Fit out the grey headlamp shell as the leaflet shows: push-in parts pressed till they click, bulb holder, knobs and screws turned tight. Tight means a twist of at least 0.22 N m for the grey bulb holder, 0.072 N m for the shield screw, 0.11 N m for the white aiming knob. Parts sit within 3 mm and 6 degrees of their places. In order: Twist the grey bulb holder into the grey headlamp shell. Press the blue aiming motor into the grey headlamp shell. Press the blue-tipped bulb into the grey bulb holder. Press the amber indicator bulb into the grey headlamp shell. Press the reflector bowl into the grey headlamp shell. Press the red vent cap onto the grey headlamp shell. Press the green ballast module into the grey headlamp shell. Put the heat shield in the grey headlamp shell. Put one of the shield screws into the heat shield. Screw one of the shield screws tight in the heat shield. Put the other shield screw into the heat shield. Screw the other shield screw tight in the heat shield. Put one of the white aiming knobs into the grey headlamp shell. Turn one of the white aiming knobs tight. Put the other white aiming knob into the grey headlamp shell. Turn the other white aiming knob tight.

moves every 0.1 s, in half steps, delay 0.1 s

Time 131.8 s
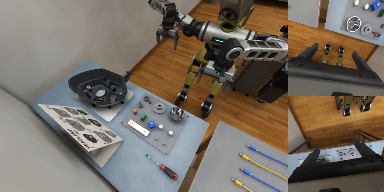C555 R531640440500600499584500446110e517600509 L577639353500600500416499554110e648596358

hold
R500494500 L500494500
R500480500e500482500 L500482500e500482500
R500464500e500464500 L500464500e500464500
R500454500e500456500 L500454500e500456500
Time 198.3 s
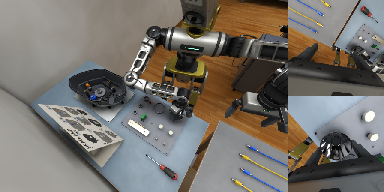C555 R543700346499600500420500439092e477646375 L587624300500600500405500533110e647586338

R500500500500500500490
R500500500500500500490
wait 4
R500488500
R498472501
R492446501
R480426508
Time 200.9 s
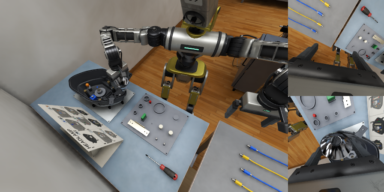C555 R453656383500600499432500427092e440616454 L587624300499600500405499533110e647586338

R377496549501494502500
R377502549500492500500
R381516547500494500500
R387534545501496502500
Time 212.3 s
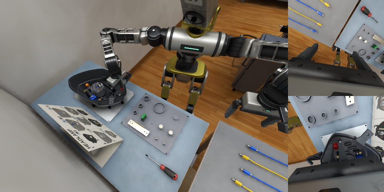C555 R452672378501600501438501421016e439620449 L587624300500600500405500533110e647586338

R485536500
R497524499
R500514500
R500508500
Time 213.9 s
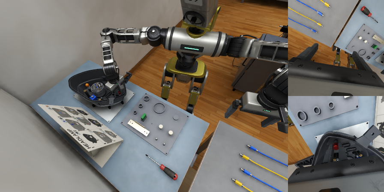C555 R450680378500600501438500421016e439621449 L587624300500600500405500533110e647586338

R500510500
R500510500
R500510500
R500510500
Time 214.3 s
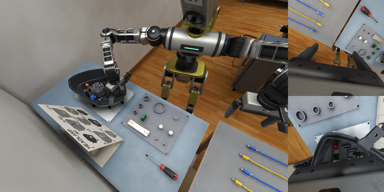C555 R450682378500600501438500421016e439621449 L587624300500600500405500533110e647586338

R500510500
R500510500
R500512500
R500510500
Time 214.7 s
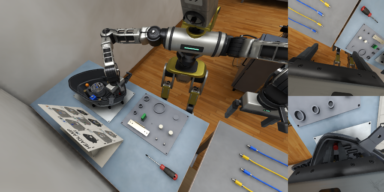C555 R450685378500600501438500422016e439622449 L587624300500600500405500533110e647586338

R500510500
R500510500
R500512500
R500516500
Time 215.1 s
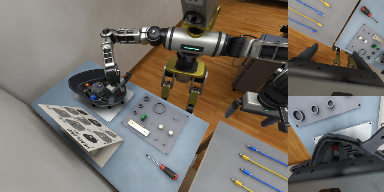C555 R450686379500600500438500422016e439622449 L588623301499600500405499533110e647586338

R500518500
R499502498
R500502500
hold
hold
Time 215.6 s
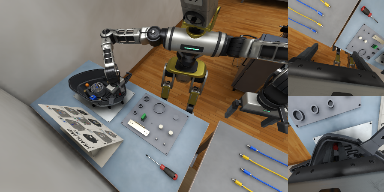C555 R450686378500600500438500422016e439622449 L587624300500600500405500533110e647586338

hold
hold
R500500500
R500498500
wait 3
R500496500500502500510
R500496500500502500509
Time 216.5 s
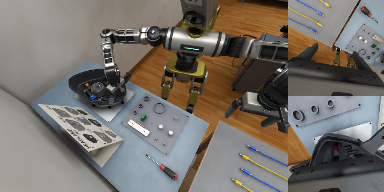C555 R450686378500600500438500422024e439622449 L587624300500600500405500533110e647586338

hold
hold
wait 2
R500490500
R502474499
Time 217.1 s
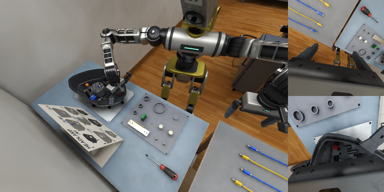C555 R450685378500600501437500422025e439622449 L587624300500600500405500533110e647586338

R502448499
R507428495500506500500
R529428476500528500500
R553440455500552500507
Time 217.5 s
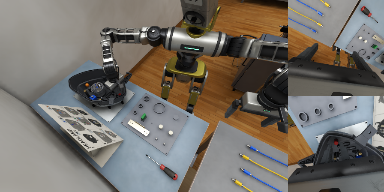C555 R451673377500600500434500425025e438621447 L587623300500600500405500533110e647586338

R564472444500566500500
R566506444500574500500
R565526446500578500500
R564536449500578500500
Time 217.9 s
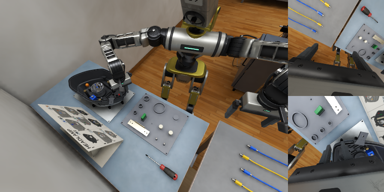C555 R465668365500600500405500467032e438628429 L587624300500600500405500533110e647586338

R560542450500578500500e514528432
R558546451500578500500
R556554452498578501500
R557564454498574501500
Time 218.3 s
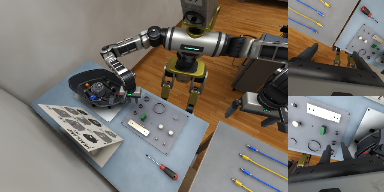C555 R479678354500600500403500526032e442635414 L587624300500600500405500533110e647586338

R551572460500554500500
R540574467500532500500
R524562480498514501500
R508542493498504501500
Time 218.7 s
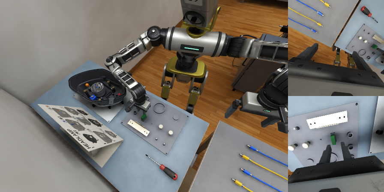C555 R489694346500600500418500558032e448644405 L587624300500600500405500533110e647586338

R500524500
R500514500
R500506500
hold
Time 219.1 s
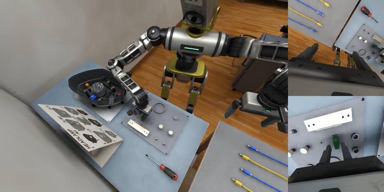C555 R489699346500600500419500558032e449645406 L587624300500600500405500533110e647586338

hold
hold
hold
R501514502
R499526503
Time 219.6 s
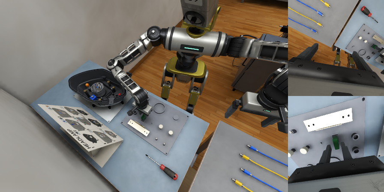C555 R489700346500600500419500558032e449646406 L587624300500600500405500533110e647586338

R499528503
R500524500
R502518499
R500512500
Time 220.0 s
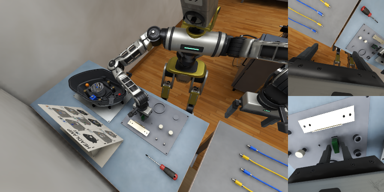C555 R489705346500600500419500558032e450648407 L587624300500600500405500533110e647586338

hold
hold
R500500500500500500468
hold
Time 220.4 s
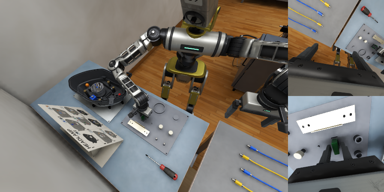C555 R489706346500600500419500558017e450648407 L587624300500600500405500533110e647586338

hold
hold
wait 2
R500490500
R500476500
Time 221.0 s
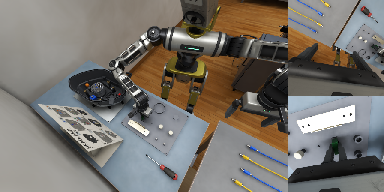C555 R489705346500600500419500558015e450648407 L587624300500600500405500533110e647586338

R498456501
R494436502
R475416512
R455404527
